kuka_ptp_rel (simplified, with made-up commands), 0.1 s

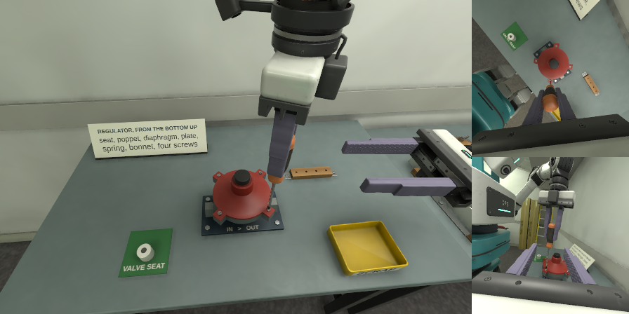R joints 5 66 -5 105 155 -74 96, 374 -201 240, 0 100 0, 100 0 0, 70. L joints 142 -5 -119 85 -32 73 134, 374 -68 251, 0 -1 -100, 92 -38 0, 29. Torso joints 368. Base. Head 0 46. Camera 150 0 488, 70 0 -72, 0 -100 0

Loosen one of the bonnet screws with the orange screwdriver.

R: PTP_REL {A1 0.08, A2 -0.03, A3 -0.08, A4 -0.02, A5 -0.04, A6 0.01, A7 0.03}
L: PTP_REL {A1 0.02, A2 0.09, A3 0.10, A4 -0.27, A5 0.10, A6 0.34, A7 0.00}
L: GRIP(0.1)
